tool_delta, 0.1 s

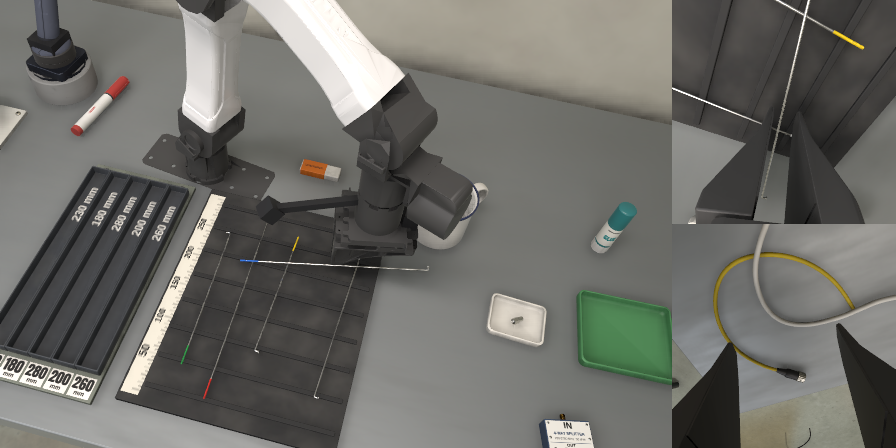R -824 617 521, 4 100 2, 92 -3 -39, 75. L 48 691 438, 0 100 0, 2 0 100, 16. Camera 735, 6 82 58, 100 -7 0

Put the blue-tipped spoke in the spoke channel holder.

L501500511501500499500
